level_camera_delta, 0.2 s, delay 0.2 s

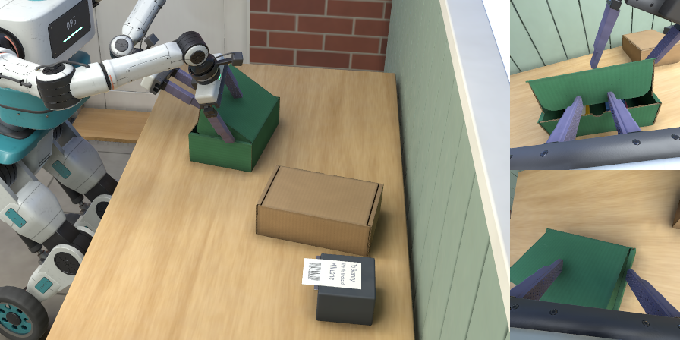R -44 966 1643, 34 87 35, -13 41 -90, 126. L -113 976 1740, 87 42 -26, -30 3 -95, 50. Base. Camera 1869, 1 57 82, 100 -1 0

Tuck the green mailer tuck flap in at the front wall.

R499530506485500505502 L499500501500499502500 B500500500
